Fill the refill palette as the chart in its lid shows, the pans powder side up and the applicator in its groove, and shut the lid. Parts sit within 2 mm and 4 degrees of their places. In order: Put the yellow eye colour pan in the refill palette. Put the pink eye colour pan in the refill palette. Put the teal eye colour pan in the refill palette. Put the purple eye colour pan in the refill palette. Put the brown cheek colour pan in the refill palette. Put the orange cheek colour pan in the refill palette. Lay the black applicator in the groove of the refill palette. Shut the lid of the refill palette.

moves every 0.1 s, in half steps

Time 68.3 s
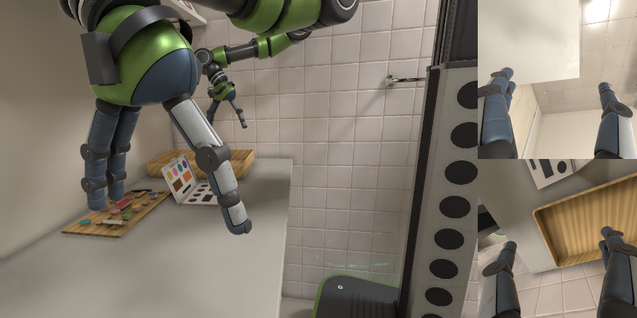C516 R487533489500600500410500543126t500425646i512574647m488574647e554453499 L483525303500600500590500457126t500575645i512426647m488426647e535467365

R504498501 L504498501
R496498501500500508500 L498496501499504502500
R481500503500502523500 L487494501497510505500
R474500504501502535500 L475490508494522509500
R478500506501502542500 L466484520493534513500
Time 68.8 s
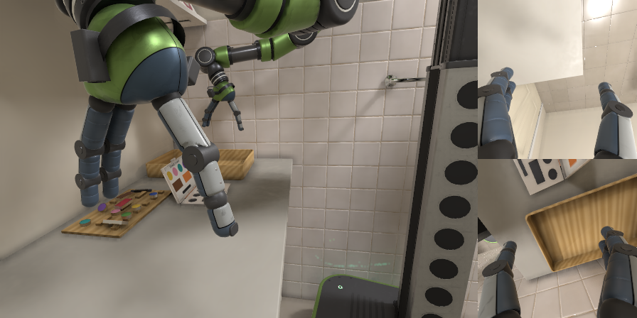C516 R483533489488599500411489544126t500425646i512574647m488574647e558457499 L480524303497600498587502451126t500575645i512426647m488426647e535468366

R492498508502502540500 L464476542493542511500
R510496509501500535500 L467468562496546507500
R528496510501498529500 L476464576497548503500
R543496511502496525500 L484462585499548502500
R555494512502496523500 L492460587498548499500
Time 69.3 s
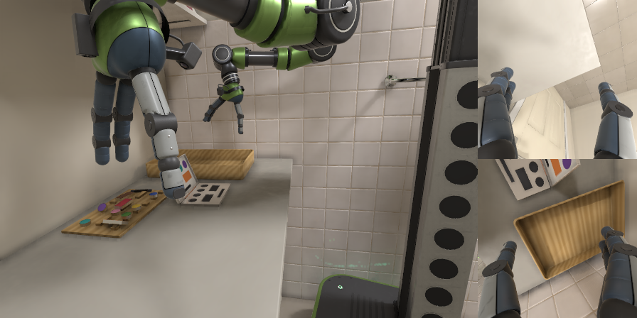C516 R484533491468595500415471543126t500425646i512574647m488574647e574471500 L474519314493600497569503428126t500575645i512426647m488426647e538473375

R565494513502496523500 L498458586498546499500
R575494514503496521500 L502456585499546498500
R583494516503496519500 L509456585497546497500
R571494513505498514500 L513454584497546497500
R545496508 L519454584495546497500
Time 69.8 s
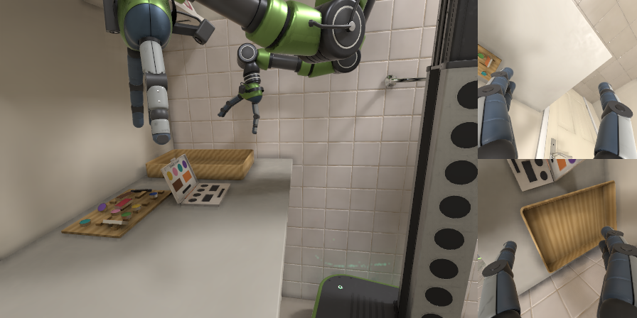C516 R499532494454589501419457540126t500425646i512574647m488574647e596481500 L474510333493600497539500408126t500575645i512426647m488426647e545479385

L529456580497542495500
L535462578500536492500
L540470567503526490500
L538478553505516489500
L530486535
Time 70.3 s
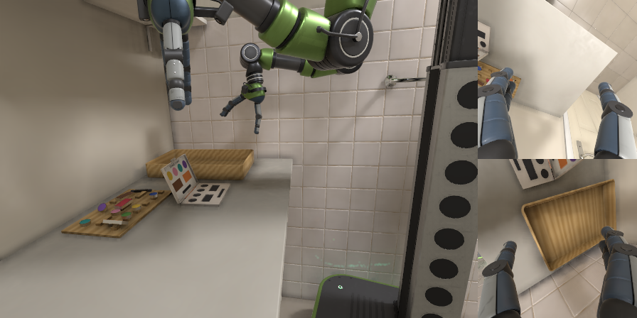C516 R500532494453588502419457540126t500425646i512574647m488574647e598482500 L479504346498600498520499402126t500575645i512426647m488426647e552482391

L518492519503504495500
hold
hold
L504498501
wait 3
R506498502 L506496502
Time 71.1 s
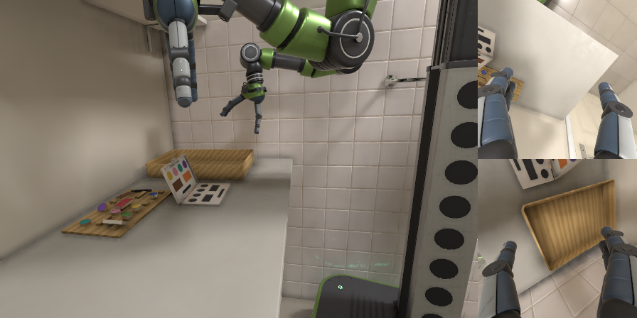C516 R500532494453588502419457540126t500425646i512574647m488574647e598482500 L481503349500600500518500402126t500575645i512426647m488426647e553482392

L506496502
L506496502
hold
hold
hold
B498503493
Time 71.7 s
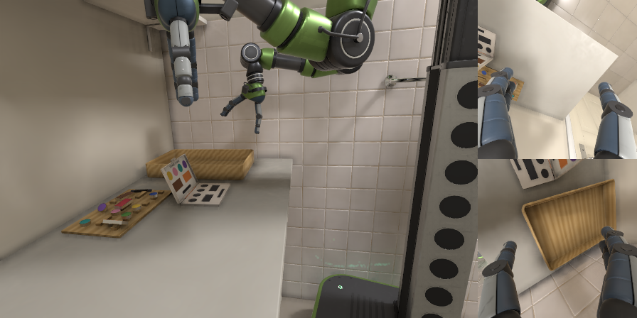C516 R501532495453588502419457540126t500425646i512574647m488574647e599482500 L482502349500600500518500402126t500575645i512426647m488426647e553482392

B494507481
B489513466
B485518453
B482523442
B480527434
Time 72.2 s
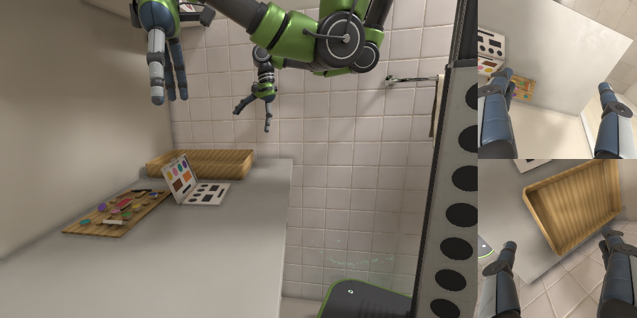C516 R511532501454588508425457551126t500425646i512574647m488574647e609482493 L472502359500600500504500400126t500575645i512426647m488426647e549482392

B479529428
B479530425
B479529426
B480528431
B482524439
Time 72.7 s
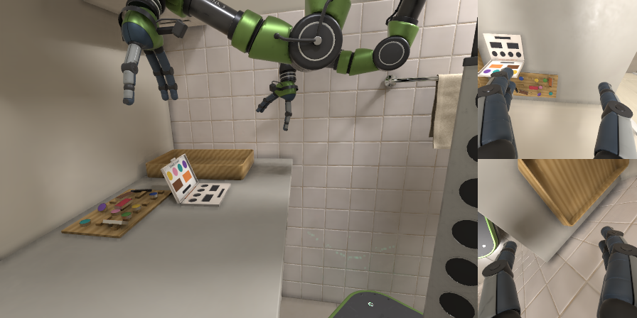C516 R532532509458589520441457568126t500425646i512574647m488574647e625482476 L458502382500600500478500402126t500575645i512426647m488426647e540482394

R504498501 B484520448
B488515460
B492510475
B497504489
hold
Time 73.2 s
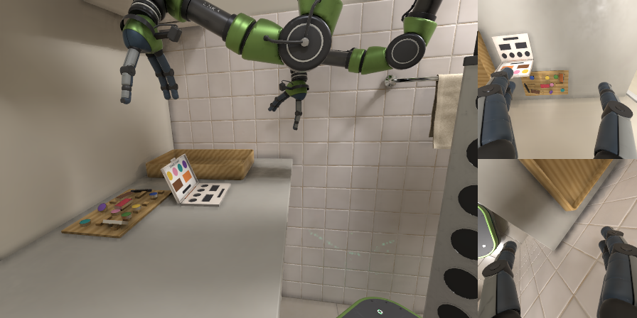C516 R544532511461588525451457575126t500425646i512574647m488574647e631482466 L453502395500600500466500406126t500575645i512426647m488426647e536482396

hold
hold
hold
hold
hold
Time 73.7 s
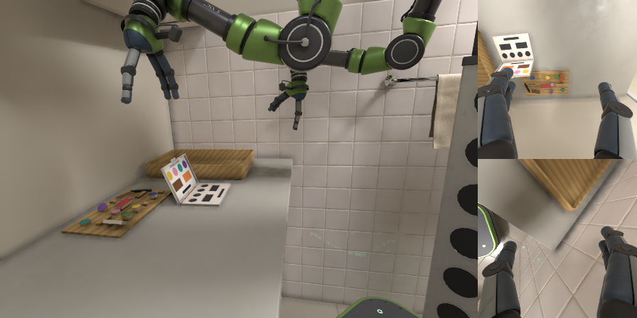C516 R544532511461588525451457575126t500425646i512574647m488574647e631482466 L453502395500600500466500406126t500575645i512426647m488426647e536482396

hold
hold
hold
R509492498501500502500
R518484494505498505500
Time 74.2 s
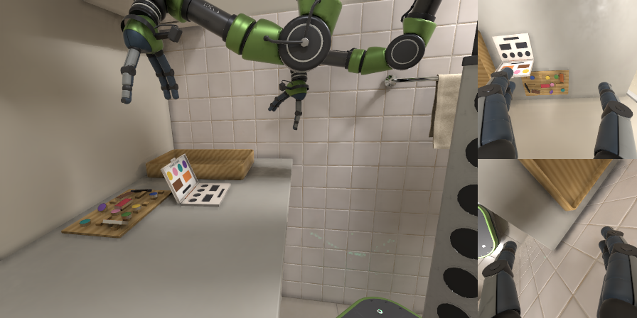C516 R544531511461588525451456575126t500425646i512574647m488574647e631482466 L453502395500600500466500406126t500575645i512426647m488426647e536482396

R530482489506498508500
R541484486506498508500
R552488483507498506500
R561490479507498506500
R573494476507498504500
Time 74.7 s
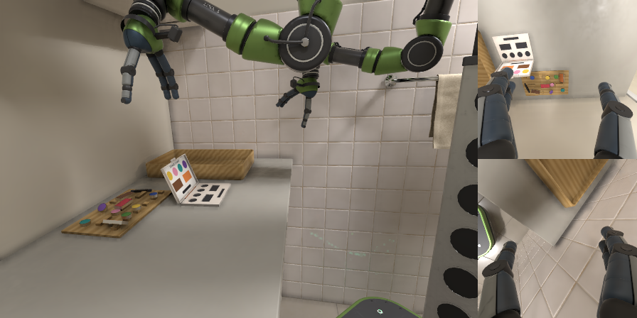C516 R553528508456585529452451572126t500425646i512574647m488574647e641485461 L453502395500600500466500406126t500575645i512426647m488426647e536482396

R582494472507498504500
R592496466508496502500
R598498464
R606500460504496499500
R613502457503498497500
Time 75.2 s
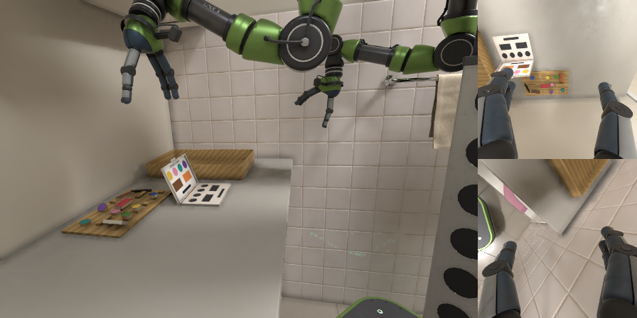C516 R572528502454583531451447569126t500425646i512574647m488574647e658486450 L453502395500600500466500406126t500575645i512426647m488426647e536482396

R619504455503498495500
R624506452502500492500
R627508449501500490500
R630508447499500487500
R632508446498500485500
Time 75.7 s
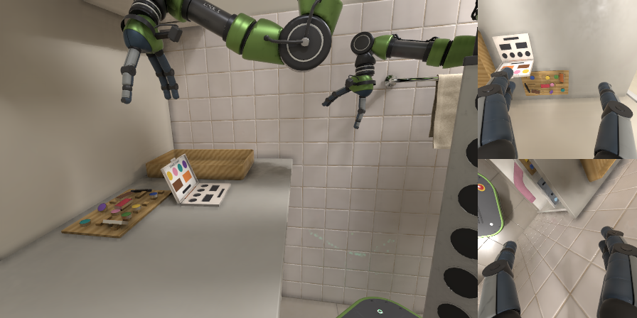C516 R597529492459586532447450568126t500425646i512574647m488574647e677482436 L453502395500600500466500406126t500575645i512426647m488426647e536482396

R633510444496502484500
R633510444496504484500
R628510445494506482500
R624508446492508481500
R616508446492510481500
